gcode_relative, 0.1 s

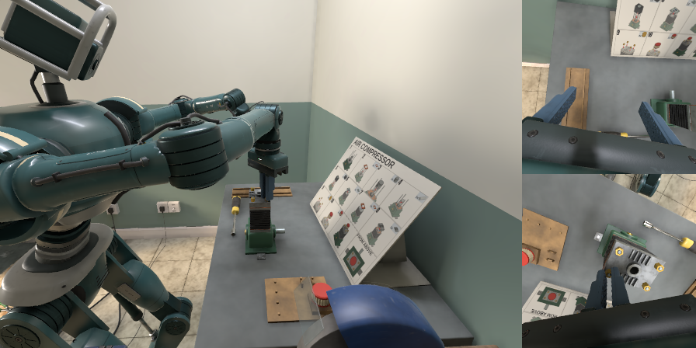R 478 36 176, 0 0 -100, -58 82 1, 9. L 490 309 212, 49 -9 -87, -18 -98 0, 98. Base. Camera 432 -598 497, 4 92 -38, 100 -5 -1

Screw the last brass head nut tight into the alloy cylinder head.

T1 G91 G1 X0.0 Y0.0 Z0.0 A0.0 B0.0 C-12.3 S0.1
